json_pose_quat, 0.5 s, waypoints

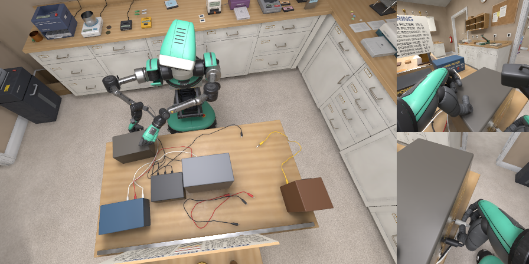R 549 -326 32, 38 30 -87, 7 -95 -29, 1, tips 17 35 106, 18 56 109, 7 46 62, -10 43 55, -22 42 50. L 646 -276 146, 9 -64 -76, -91 25 -32, 16, tips 21 -25 105, 17 -69 108, 6 -43 74, -10 -40 66, -22 -39 60. Base. Camera 1083 74 1110, -43 -1 -90, 10 99 -5
{"right": {"position": [0.549, -0.326, 0.032], "rotation": [0.151, -0.968, -0.006, -0.199], "gripper": 0.001, "thumb": [0.017, 0.035, 0.106], "index": [0.018, 0.056, 0.109], "middle": [0.007, 0.046, 0.062], "ring": [-0.010, 0.043, 0.055], "little": [-0.022, 0.042, 0.050]}, "left": {"position": [0.646, -0.276, 0.146], "rotation": [0.153, 0.527, -0.776, 0.310], "gripper": 0.016, "thumb": [0.021, -0.025, 0.105], "index": [0.017, -0.069, 0.108], "middle": [0.006, -0.043, 0.074], "ring": [-0.010, -0.040, 0.066], "little": [-0.022, -0.039, 0.060]}, "base": [0.000, 0.000, 0.000]}

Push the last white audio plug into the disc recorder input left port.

{"right": {"position": [0.565, -0.324, 0.030], "rotation": [0.148, -0.967, 0.016, -0.206], "gripper": 0.000, "thumb": [0.021, 0.059, 0.090], "index": [0.024, 0.033, 0.089], "ring": [-0.010, 0.043, 0.056], "little": [-0.022, 0.043, 0.050]}, "left": {"position": [0.645, -0.280, 0.134], "rotation": [0.147, 0.525, -0.777, 0.315], "gripper": 0.024, "thumb": [0.017, -0.016, 0.105], "index": [0.017, -0.069, 0.107], "ring": [-0.010, -0.040, 0.065]}}
